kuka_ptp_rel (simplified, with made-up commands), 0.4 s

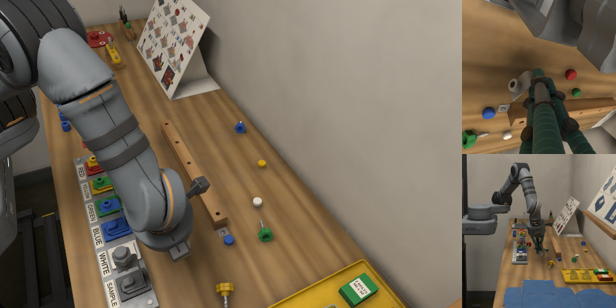R joints -34 95 43 106 9 57 21, 415 -125 46, 15 37 -92, -90 44 3, 7. Torso joints 785. Base. Camera 318 -529 672, 36 63 -69, 89 -46 4

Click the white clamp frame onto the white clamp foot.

PTP_REL {A1 3.73, A2 -19.66, A3 -0.32, A4 -8.95, A5 -26.88, A6 14.53, A7 44.71}
GRIP(0.5)
